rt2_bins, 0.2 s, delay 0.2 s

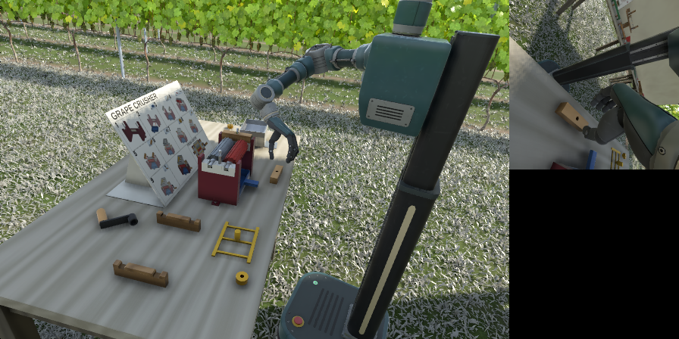R 336 -5 855, -9 43 -90, -98 -20 0, 44, tips 15 17 124, 21 76 126, 4 76 125, -13 77 122, -27 79 110. Base. Camera 4 902 1325, 37 -79 -48, -88 -47 8

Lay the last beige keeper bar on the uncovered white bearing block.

0 128 130 115 128 128 128 137 128 128 128 128 128 128 128 128 128 128 128 128 128 128 128 128 128 128
